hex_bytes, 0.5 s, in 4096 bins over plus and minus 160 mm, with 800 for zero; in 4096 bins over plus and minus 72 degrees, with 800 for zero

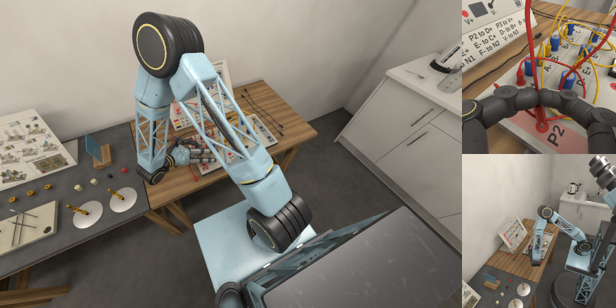R -176 702 540, 51 36 78, 84 1 -55, 0, tips 0 -13 159, 30 126 156, 0 7 161, -30 125 157. Base. Camera 788, 0 83 56, 100 0 0

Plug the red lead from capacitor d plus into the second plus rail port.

7D780783B800800800FFF800800800800800800800800800800800800800800800
